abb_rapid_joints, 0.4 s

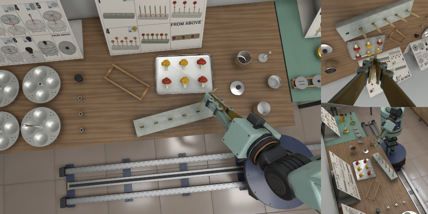R joints 22 30 138 53 -39 28, 604 -420 1049, 31 -67 -68, 87 -9 49, 9. Torso joints 157. Base. Camera 789 -314 1807, -1 -13 -99, -99 10 0
MoveAbsJ [22.5,29.8,137.6,52.7,-38.9,27.8], vmax, fine, tool0;
g_MoveTo 9.0;
Set_torso [157.1];
Set_base [0.0,0.0,0.0];

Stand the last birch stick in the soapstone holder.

MoveAbsJ [16.0,37.2,141.1,60.0,-54.4,18.9], vmax, fine, tool0;
g_MoveTo 6.4;
Set_base [0.2,0.0,0.0];
